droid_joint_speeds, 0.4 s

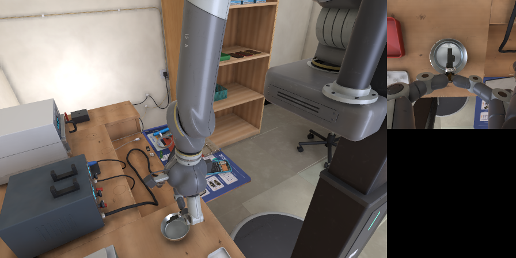R joints -85 47 2 122 146 -5 -54, 92 461 170, 3 13 -99, 100 -6 2, 6, tips 0 -18 158, 30 112 166, 0 12 161, -30 112 167. Torso joints 880. Camera -265 602 662, 75 -39 -53, -48 -88 -4

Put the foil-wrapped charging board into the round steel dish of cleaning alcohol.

[0.43, 0.28, 0.44, -0.30, -0.20, -0.45, 0.22, 1.00, 0.000, 0.000, 0.000, 0.000, 0.000, 0.000, 0.000, 0.000, 0.000, 0.000, 0.000, 0.000, -0.004]
